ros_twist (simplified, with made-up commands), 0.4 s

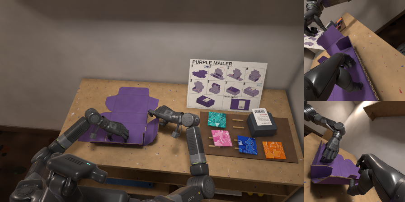R 564 -171 132, 21 48 -85, 35 78 53, 29, tips 16 17 107, 16 77 107, 6 43 75, -10 40 66, -21 39 60. L 493 33 17, 0 0 -100, -4 100 0, 62, tips 16 -7 124, 21 -86 125, 4 -83 124, -13 -86 121, -27 -88 109. Base. Camera -199 -300 1241, 62 11 -77, 12 -99 -5

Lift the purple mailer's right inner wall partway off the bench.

right_twist: {linear: {x: 0.001, y: -0.084, z: 0.015}, angular: {x: -0.35, y: 0.15, z: 0.02}}
right_gripper: {position: 0.028}
right_thumb: {thumb_x: 0.000, thumb_y: 0.000, thumb_z: 0.000}
right_index: {index_x: 0.000, index_y: 0.000, index_z: 0.000}
right_middle: {middle_x: 0.000, middle_y: 0.000, middle_z: 0.000}
right_ring: {ring_x: 0.000, ring_y: 0.000, ring_z: 0.000}
right_little: {little_x: 0.000, little_y: 0.000, little_z: 0.000}
left_twist: {linear: {x: 0.000, y: -0.001, z: 0.000}, angular: {x: 0.00, y: 0.00, z: 0.00}}
left_gripper: {position: 0.061}
left_thumb: {thumb_x: 0.000, thumb_y: 0.000, thumb_z: 0.000}
left_index: {index_x: 0.000, index_y: 0.000, index_z: 0.000}
left_middle: {middle_x: 0.000, middle_y: 0.000, middle_z: 0.000}
left_ring: {ring_x: 0.000, ring_y: 0.000, ring_z: 0.000}
left_little: {little_x: 0.000, little_y: 0.000, little_z: 0.000}
cmd_vel: {linear: {x: 0.000, y: 0.000}, angular: {z: 0.000}}
